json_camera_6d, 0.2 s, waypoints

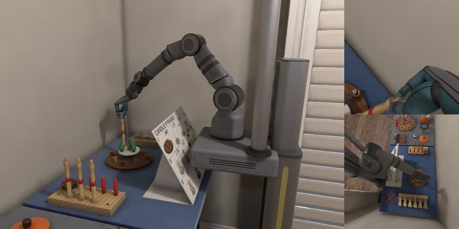R -253 10 1275, 0 97 24, -98 -5 20, 1, tips 13 29 104, 13 48 106, 5 37 57. Base. Camera 537, 0 -97 -25
{"arm": {"position": [-0.253, 0.010, 1.275], "rotation": [-0.205, 0.236, -0.950, -0.979, -0.051, 0.198], "gripper": 0.001, "thumb": [0.013, 0.029, 0.104], "index": [0.013, 0.048, 0.106], "middle": [0.005, 0.037, 0.057]}, "base": [0.000, 0.000, 0.000]}

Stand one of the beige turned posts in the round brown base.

{"arm": {"position": [-0.254, 0.011, 1.276], "rotation": [-0.207, 0.237, -0.949, -0.978, -0.051, 0.200], "gripper": 0.000, "thumb": [0.013, 0.033, 0.103], "index": [0.014, 0.043, 0.105], "middle": [0.005, 0.037, 0.057]}, "base": [0.000, 0.000, 0.000]}
